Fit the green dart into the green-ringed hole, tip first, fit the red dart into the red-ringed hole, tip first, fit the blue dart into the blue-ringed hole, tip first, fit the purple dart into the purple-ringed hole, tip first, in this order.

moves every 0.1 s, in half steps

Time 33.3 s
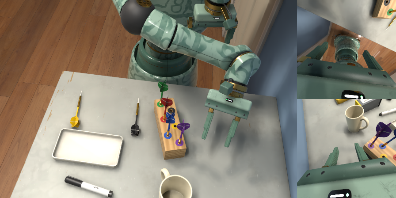C553 R549678354476566429405500532050e495622412 L547661431501600500400501494110e596555445

R539490480500474500500
R524494487498484499500
R513496494499492497500
hold
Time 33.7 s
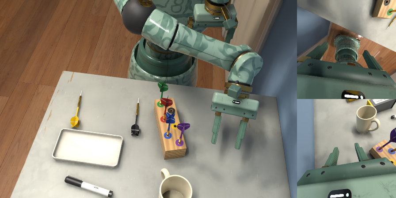C553 R554677351484566427402500522050e495622412 L547661431501600500400501494110e596555445

hold
hold
hold
hold
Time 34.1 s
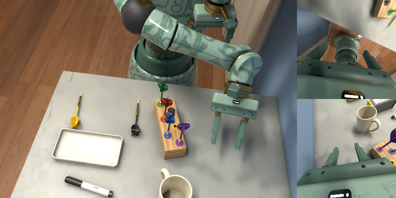C553 R554677351484566427402501522050e495622412 L547661431501600500400501494110e596555445

hold
hold
hold
hold
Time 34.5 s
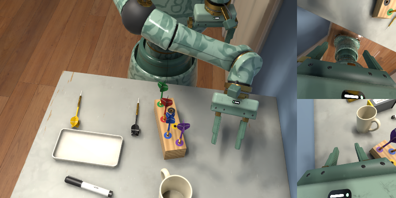C553 R554677351484566427402501522050e495622412 L547661431501600500400501494110e596555445

done
